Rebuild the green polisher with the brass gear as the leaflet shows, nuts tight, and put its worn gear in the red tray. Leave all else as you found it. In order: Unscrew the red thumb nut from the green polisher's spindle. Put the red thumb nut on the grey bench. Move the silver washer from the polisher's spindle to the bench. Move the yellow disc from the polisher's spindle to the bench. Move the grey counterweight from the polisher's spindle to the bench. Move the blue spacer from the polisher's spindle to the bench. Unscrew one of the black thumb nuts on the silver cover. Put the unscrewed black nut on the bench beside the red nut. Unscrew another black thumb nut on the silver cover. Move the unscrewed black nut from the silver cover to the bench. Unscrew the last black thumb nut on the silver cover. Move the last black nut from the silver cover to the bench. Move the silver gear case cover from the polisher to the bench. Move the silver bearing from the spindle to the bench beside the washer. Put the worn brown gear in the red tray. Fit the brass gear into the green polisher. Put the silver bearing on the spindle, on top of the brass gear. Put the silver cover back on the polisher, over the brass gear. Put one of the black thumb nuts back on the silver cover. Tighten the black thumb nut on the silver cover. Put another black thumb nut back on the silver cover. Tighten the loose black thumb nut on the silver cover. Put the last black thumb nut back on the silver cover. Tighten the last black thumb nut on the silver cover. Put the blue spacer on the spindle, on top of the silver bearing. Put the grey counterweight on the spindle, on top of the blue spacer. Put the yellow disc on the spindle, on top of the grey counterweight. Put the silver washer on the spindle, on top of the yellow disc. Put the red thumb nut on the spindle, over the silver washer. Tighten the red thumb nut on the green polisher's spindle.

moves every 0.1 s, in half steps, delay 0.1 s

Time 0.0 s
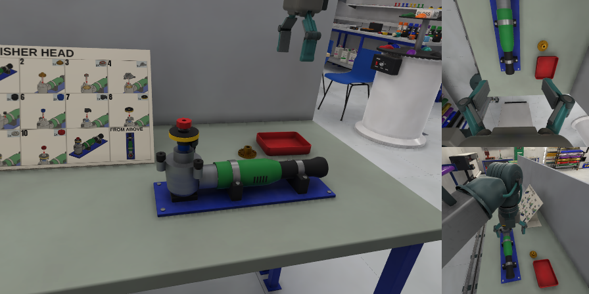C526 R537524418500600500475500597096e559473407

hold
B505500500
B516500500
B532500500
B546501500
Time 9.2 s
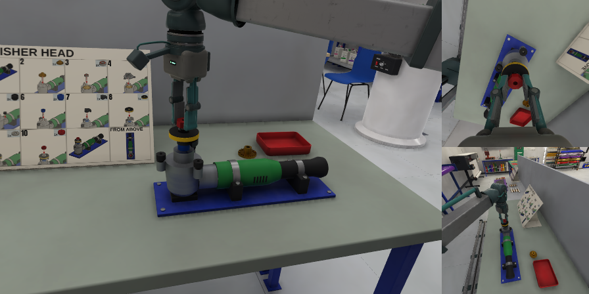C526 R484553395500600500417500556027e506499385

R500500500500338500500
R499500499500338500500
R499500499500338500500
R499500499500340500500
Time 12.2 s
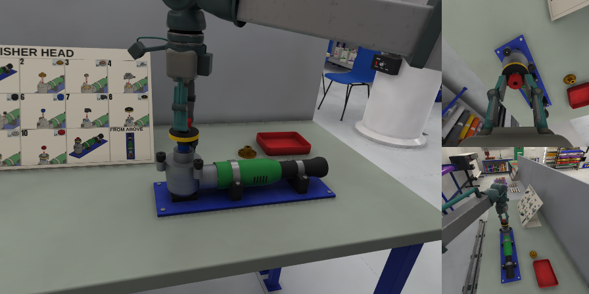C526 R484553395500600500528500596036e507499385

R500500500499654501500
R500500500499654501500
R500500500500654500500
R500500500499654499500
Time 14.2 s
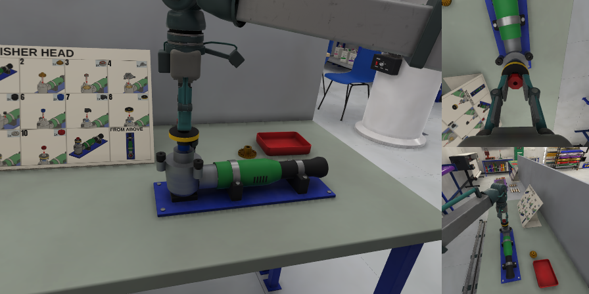C526 R484553395500600500514500401027e507499385

R500500500500400500500
R500500500500360500500
R500500500500344500500
R500500500500338500500
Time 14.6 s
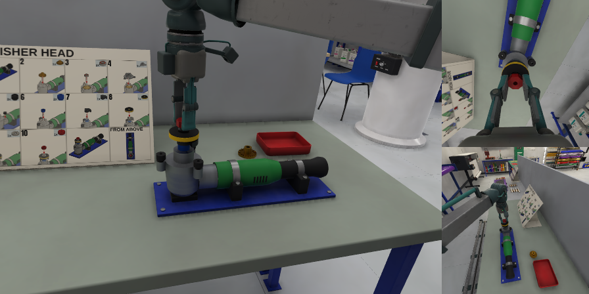C526 R484553395500600500560500420027e506499385

R500500500500336500500
R500500500500336500500
R500500500500336500500
R500500500500336500500
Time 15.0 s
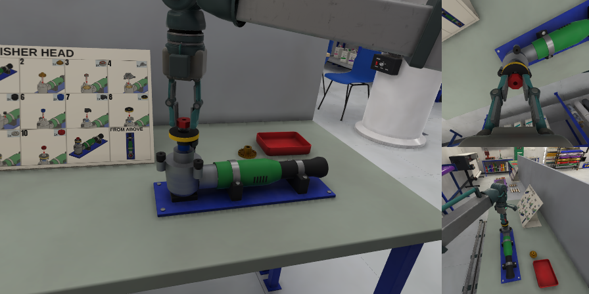C526 R484553395500600500600500497027e506499385

R500500500500336500500
R500500500500336500500
R500500500500336500500
R500500500500336500500
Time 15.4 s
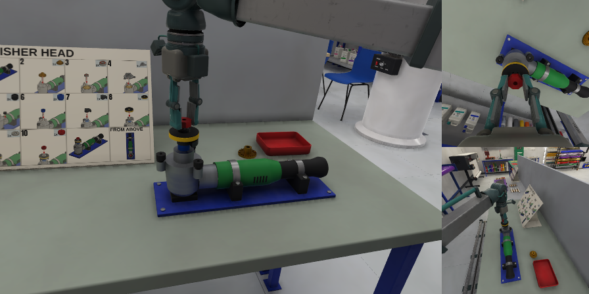C526 R484553395500600500565500576027e506499385

R500500500500336500500
R500500500500336500500
R500500500500336500500
R500500500500336500500
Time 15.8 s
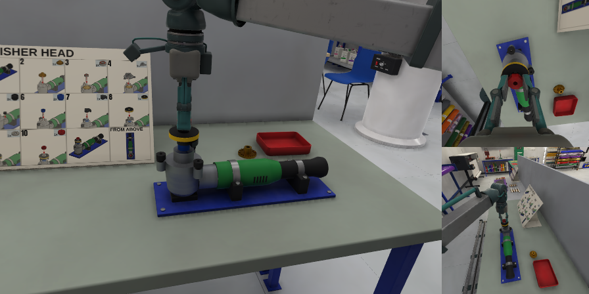C526 R484553395500600500481500598027e506499385

R500500500500336500500
R500500500500336500500
R500500500500336500500
R500500500500336500500
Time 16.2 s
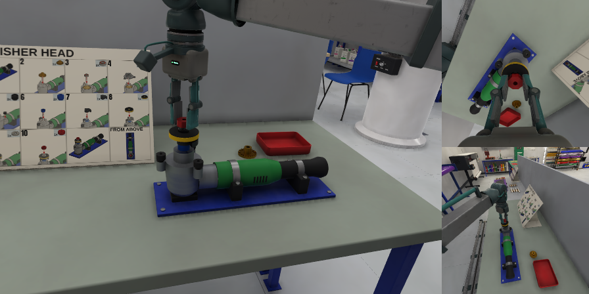C526 R484553395500600500411500547027e506499385

R500500500500336500500
R500500500500336500500
R500500500500342500500
R500500500500374500500
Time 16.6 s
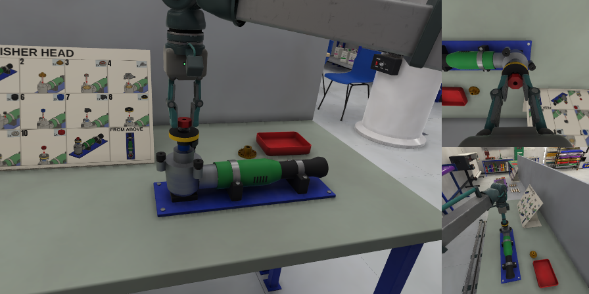C526 R484553395500600500408500460027e506499385

R500500500500412500510
R500500500500452500509
hold
hold
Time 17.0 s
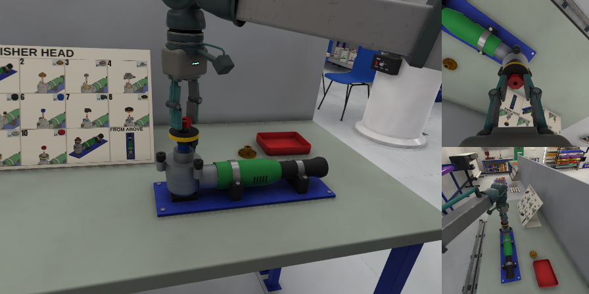C526 R484553395500600500438500421037e506499385

hold
hold
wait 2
R500500500500548500500
R500500500500594500500
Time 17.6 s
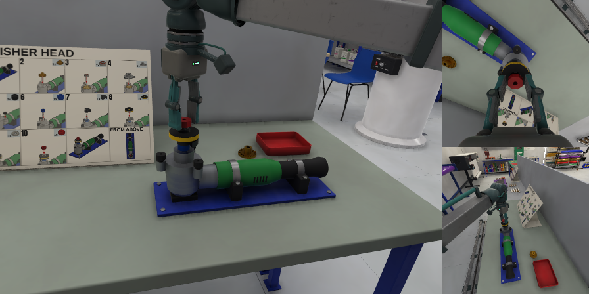C526 R484553395500600500438500421036e506499385

R500500500500634500500
R500500500500648500500
R500500500500654500500
R500500500500656500500
